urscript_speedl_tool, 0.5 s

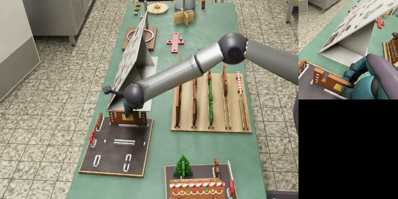R -142 973 1074, -26 96 5, 16 -1 99, 3, tips 14 37 124, 24 55 125, 6 56 125, -10 43 55, -22 41 50. Base. Camera 1058, -4 64 76, 100 6 0

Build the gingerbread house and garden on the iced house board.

speedl(in_tool([-0.005, 0.001, 0.012, 0.00, 0.00, 0.00]), a=5)
rq_move(254)
set_thumb([0.001, -0.003, 0.002])
set_index([0.000, 0.000, 0.000])
set_middle([0.000, 0.000, 0.000])
set_ring([0.000, 0.000, 0.000])
set_little([0.000, 0.000, 0.000])
set_base([0.000, 0.000, 0.000])
